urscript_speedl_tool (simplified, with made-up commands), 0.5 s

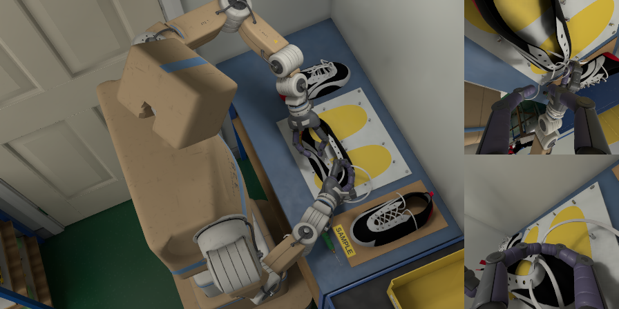R 159 1599 676, 51 26 82, 40 77 -49, 0, tips 0 -7 130, 0 6 131. L 52 1550 701, 23 82 -52, 93 -35 -14, 20, tips 0 19 146, 0 -18 146. Base. Camera 1660, -11 90 41, 99 12 0

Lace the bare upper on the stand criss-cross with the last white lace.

right: speedl(in_tool([0.000, 0.000, 0.000, 0.00, 0.00, 0.00]), a=5)
right: rq_move(254)
right: set_thumb([0.000, 0.000, 0.000])
right: set_index([0.000, 0.000, 0.000])
left: speedl(in_tool([-0.001, 0.032, 0.016, 0.18, 0.50, 1.09]), a=5)
left: rq_move(214)
left: set_thumb([0.000, 0.000, 0.000])
left: set_index([0.000, 0.000, 0.000])
set_base([0.000, 0.000, 0.000])
